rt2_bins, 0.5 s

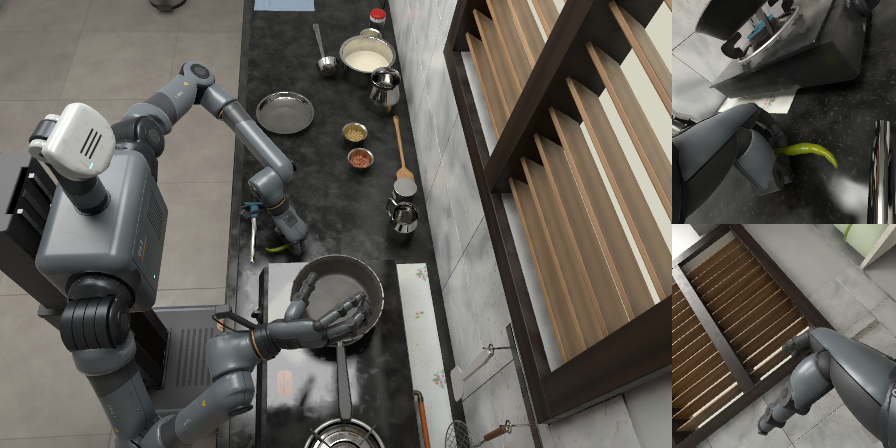R 513 -216 475, 65 76 4, 67 -60 43, 96, tips 17 -13 122, 29 106 124, 6 107 125, -18 107 121. L 425 138 -2, 0 -2 -100, -73 69 -1, 0, tips 17 -33 106, 25 -53 108, 6 -44 68, -13 -40 59. Camera 456 -570 1276, 7 52 -85, 100 -6 5

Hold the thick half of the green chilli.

0 143 146 104 130 169 119 87 128 141 129 127 115 129 128 116 128 130 113 128 132 125 165 124 122 128 255 128 125 127 128 130 127 128 128 126 128 127 126
